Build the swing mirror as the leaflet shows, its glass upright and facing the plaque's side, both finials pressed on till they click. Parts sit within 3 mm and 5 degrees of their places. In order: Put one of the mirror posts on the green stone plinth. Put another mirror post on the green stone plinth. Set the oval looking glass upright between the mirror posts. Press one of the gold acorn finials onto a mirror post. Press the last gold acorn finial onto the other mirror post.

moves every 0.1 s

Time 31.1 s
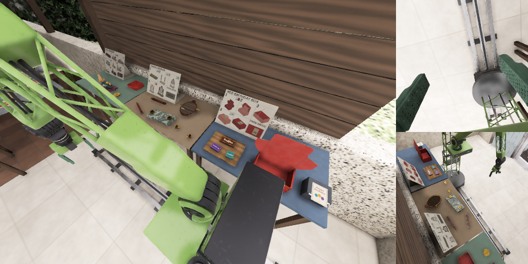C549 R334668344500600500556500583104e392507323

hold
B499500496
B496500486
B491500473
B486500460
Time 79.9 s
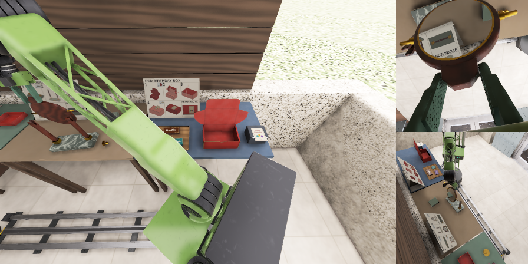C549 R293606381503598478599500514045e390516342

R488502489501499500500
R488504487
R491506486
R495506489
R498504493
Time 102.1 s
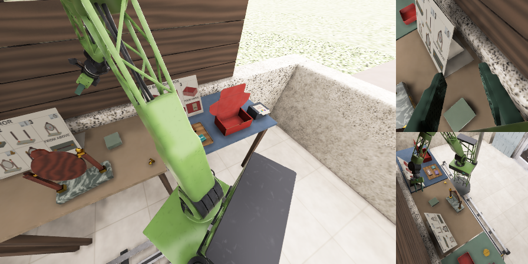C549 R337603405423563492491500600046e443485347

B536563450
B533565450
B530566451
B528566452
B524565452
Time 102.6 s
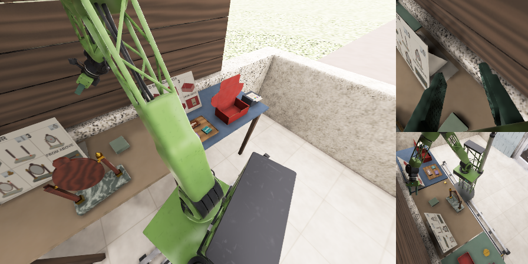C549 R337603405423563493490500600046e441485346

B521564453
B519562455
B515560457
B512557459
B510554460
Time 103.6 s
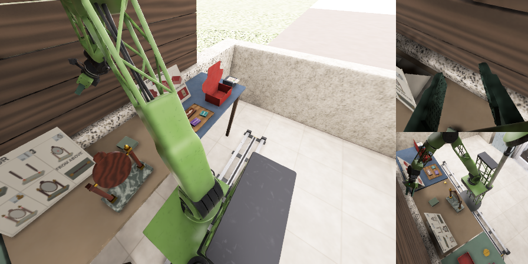C549 R337603405423563493491500600046e443485347

B501528478
R500500500 B500524482
B500519485
B500515489
B499510493
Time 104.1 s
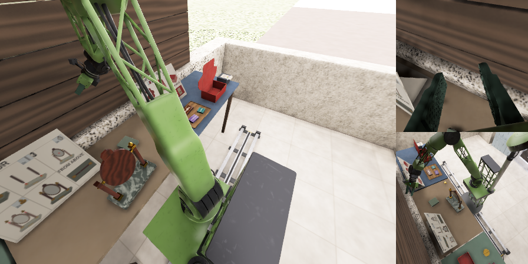C549 R337603405423563493491500600046e443485347

B499505496
B500502498
B500504496
B500510493
B499516489
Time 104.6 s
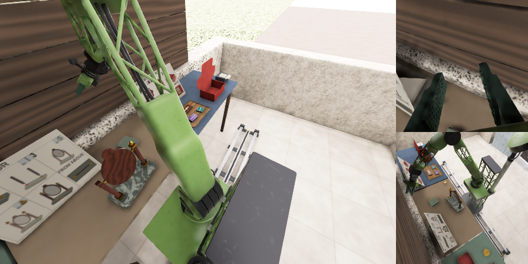C550 R337603405423563493491500600046e443485346

B498521485
B498525482
B498529478
B497534475
B495539472
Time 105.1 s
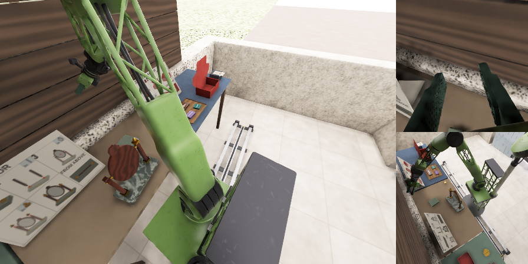C550 R337603405423563492491500600046e443485347

B494544469
B493548466
B490551464
B488554461
B487558459
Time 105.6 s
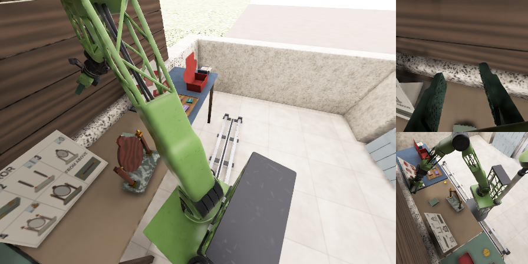C549 R337603405423563492490500600046e443485345

B483560457
B480562456
B478565454
B475566453
B472566452
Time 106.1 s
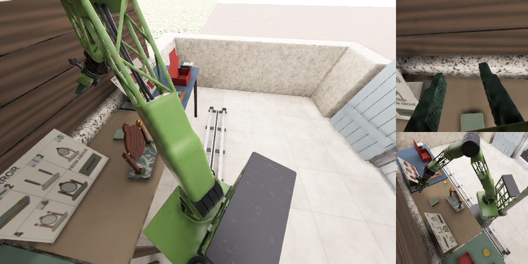C550 R337603405423563492490500600046e444485344

B469565452
B466565451
B463564451
B461562451
B460560452
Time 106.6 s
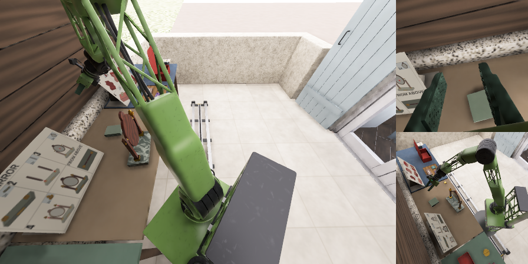C549 R337603405423563492490500600046e443485347

B459557453
B458553454
B458550455
B458546457
B458542459
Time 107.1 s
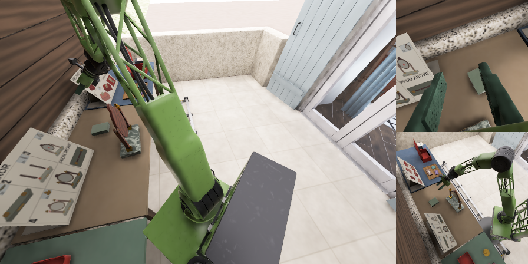C549 R337603405423563492490500600046e443485347

B460539461
B461535463
B463531466
B466528469
B469524472
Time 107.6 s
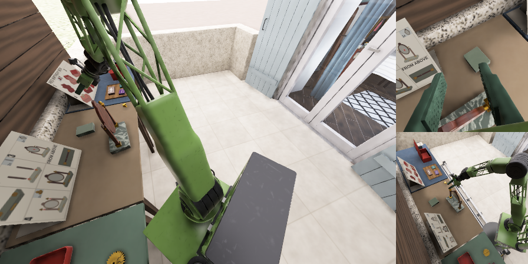C549 R337603405423563493491500600046e443485347

B472520474
B475517477
B479514481
B483511485
B487508489
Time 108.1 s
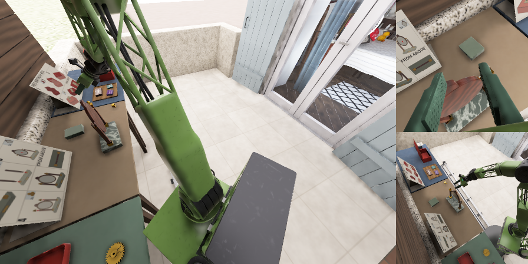C549 R337603405423563493491500600046e444485346

B491506492
B495503495
hold
hold
hold
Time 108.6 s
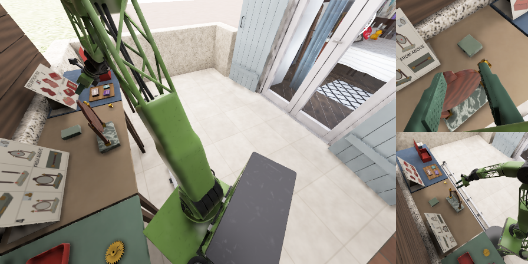C549 R337603405423563493491500600046e443485347

hold
hold
hold
R502498507500502500500
R505497517500504500500
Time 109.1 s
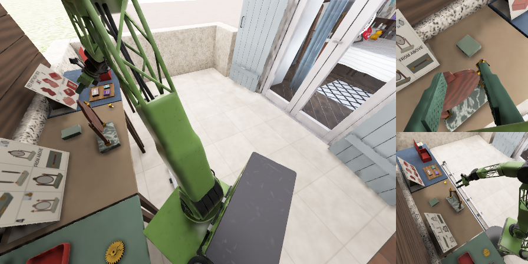C549 R337603406423563494492500600046e444485347

R507499531500507499500
R506504543500510499500
R502511549500512499500
R499518550500513499500
R494524547500512499500
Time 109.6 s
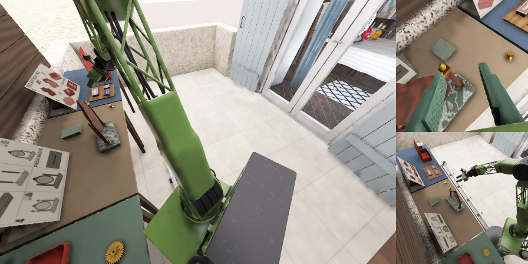C549 R339608431424565509512501599046e442490356

R490529543500512499500
R488533540501511499500
R487535537501511500500
R485537534501510500500
R483539531501509500500
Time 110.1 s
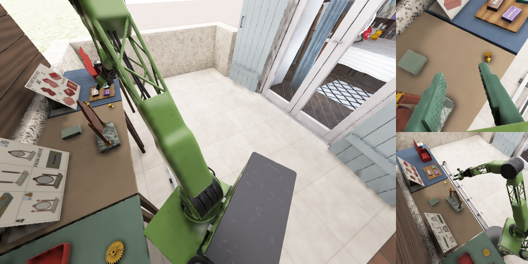C549 R332627452428566523531500595046e431503371

R482540529500509500500
R482541527500508501500
R481541525501507501500
R480541524501507500500
R479542521501506500500
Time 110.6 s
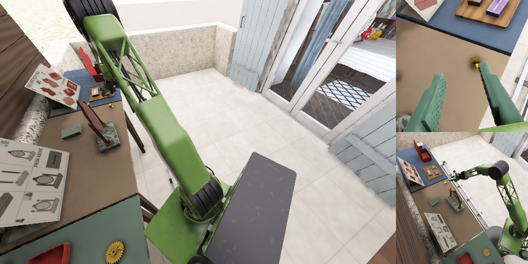C549 R322649466432565533544500590046e417522384

R480544519501505501500
R480544518501505501500
R479544516501504501500
R479543513
R481540511500501500500
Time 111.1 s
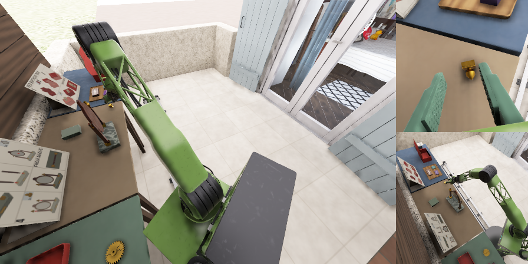C549 R312671474433564538549500587046e404543394

R485530507
R491518504
R496508502
hold
hold
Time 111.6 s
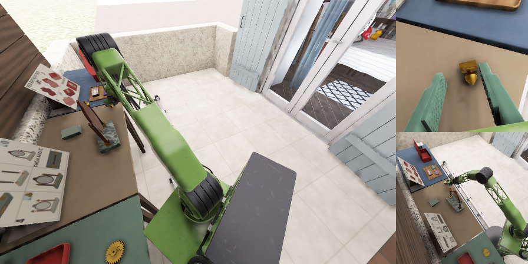C549 R307680477434565538550500587046e400552397

hold
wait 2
R498503503
R495506506
R493511509500501500500
R491513510
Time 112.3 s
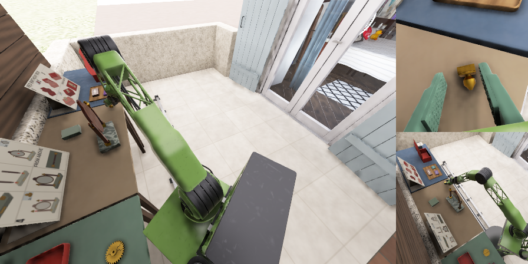C549 R305683479434564538550500586046e398555398

R490515510
R492514508
R495510505
R497507503501501500500
R498502501
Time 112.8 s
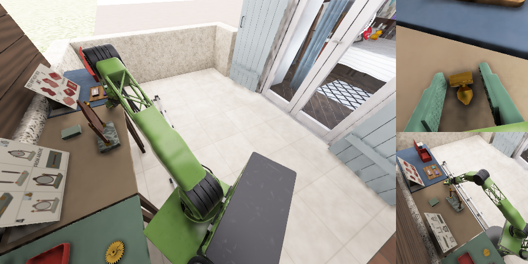C549 R302689483434564539551500586046e396563400

R499500500
hold
hold
R500500500500500500460
R500500500500500500460
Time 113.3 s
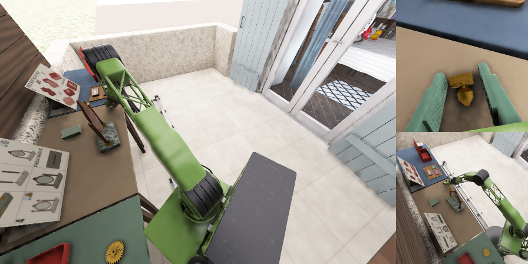C549 R302689483434564540551499586044e395563400

R500500500500500500460
R500500500500500500467
hold
hold
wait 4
R500500501
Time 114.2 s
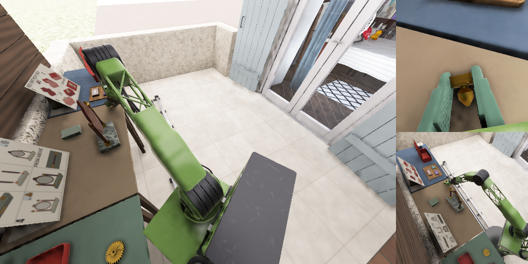C549 R302689483434564540551500586026e395563400

hold
hold
hold
R500495500
R500489500
R499477499501498500500
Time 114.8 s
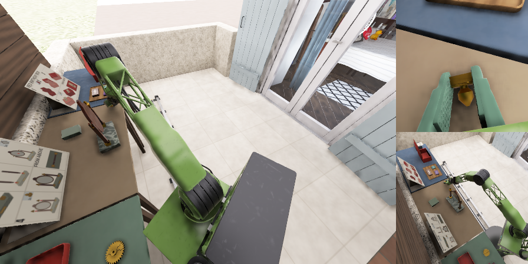C549 R302686483434564540551499586026e396562400

R498466498502496499500
R496456493505491498500
R493451487508487496500
R493450479509485494500
R493451473509484493500
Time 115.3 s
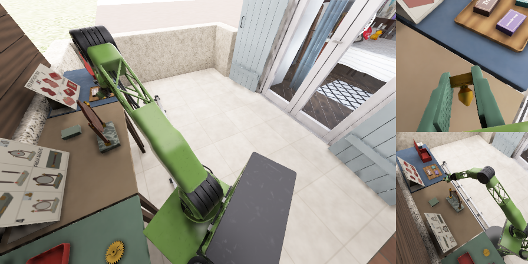C549 R299661476431564533531485594026e401546393

R495454469510483492500
R497457466510483491500
R499459463510483490500
R501462461511482490500
R503465459511482489500
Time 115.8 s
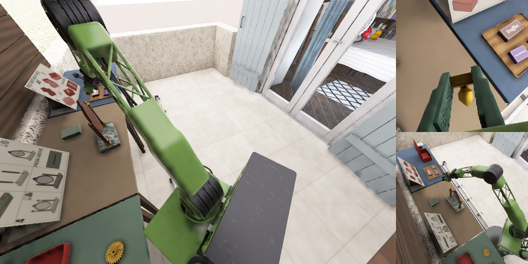C549 R298638456433570525495463593026e406526378

R504467457512482488500
R506470455512482487500
R507473455512483487500
R509476456513483487500
R510478456514483487500
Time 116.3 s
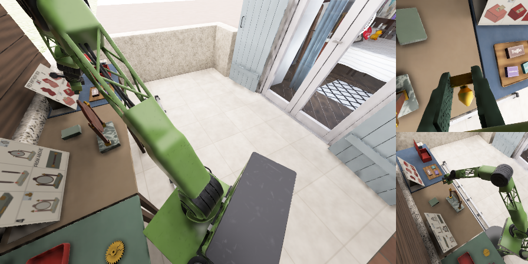C549 R301623432443579523456448573026e411509359

R512481456514484486500
R514484457514484486500
R514487457514483487500
R515489458514483487500
R516491459514484487500
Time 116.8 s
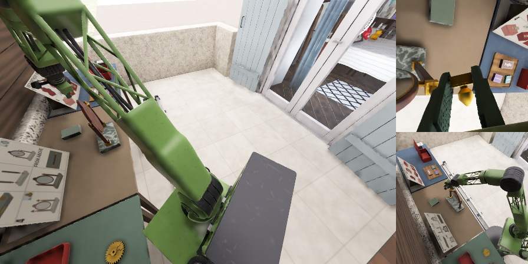C549 R308615411454584529428446543026e416496340

R518494460514484487500
R519497461514484487500
R520500462514483488500
R520502463514482488500
R522504465513482488500
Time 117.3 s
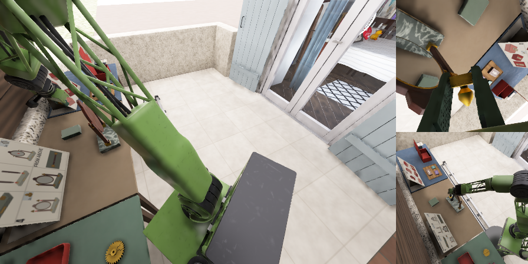C549 R320614388463584539408461499026e422487325

R523507466513482488500
R525511469513482489500
R526515472512482489500
R527518475511482489500
R529524481511482488500
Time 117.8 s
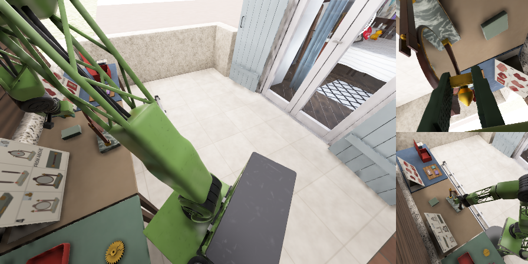C549 R332620374466582546409482464026e426483315

R531528489510483488500
R524524497506488491500
R515515502503493495500
R507508503
hold
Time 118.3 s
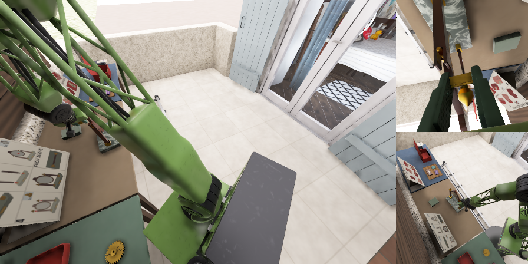C549 R343630371467581548416499445026e424484316

R500500500500500499500
hold
hold
R503500504
R506501507
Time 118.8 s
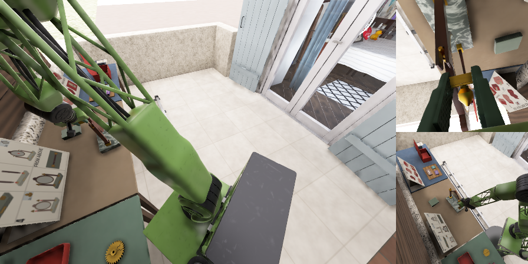C549 R344630372468582548416500445026e424484316

R508504510
R508508510
R505508507501501500500
R502506503
hold
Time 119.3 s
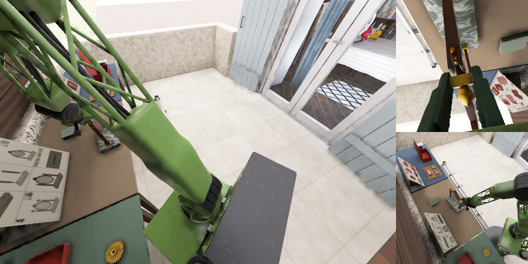C549 R347634376469581549416500446026e423485319

hold
hold
hold
R501502501
R502504501
R502505501499499500500
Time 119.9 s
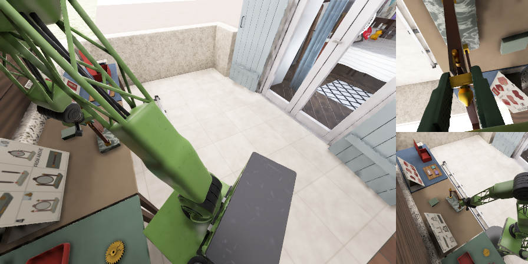C549 R347635376468581549416500446026e423485320

R502504500
R502502499
R502501497
R502500497
R501500498502500501500
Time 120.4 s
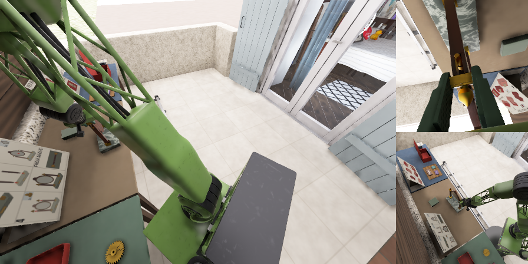C549 R348636375468581549416500445026e423485320

R501501499504500502500
R501500500508500505500
R500500501511500507500
R498500501512500508500
R497501502512500508500
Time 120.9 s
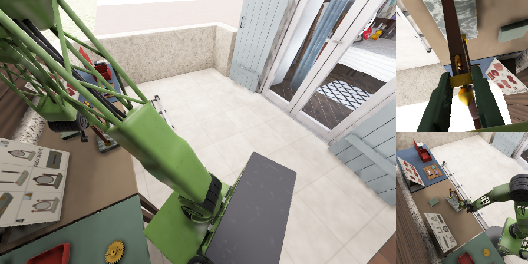C549 R348636376460568562416500445026e418487319

R498502503509500506500
R498504502504500503500
R499504501
R500504500
R500504500
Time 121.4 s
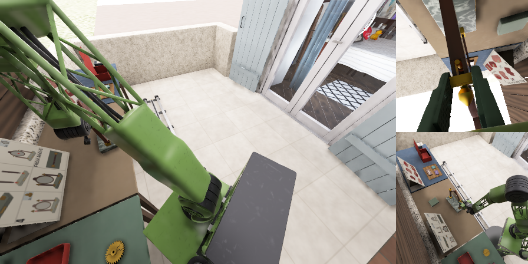C549 R347638377457562566416500445026e413490319

R500505500
R500500500500500500500
hold
hold
hold
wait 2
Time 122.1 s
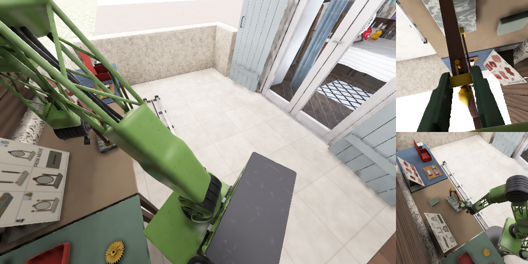C549 R348638377457562566416500445026e414490319

R500500501500500500520
hold
hold
hold
hold
hold
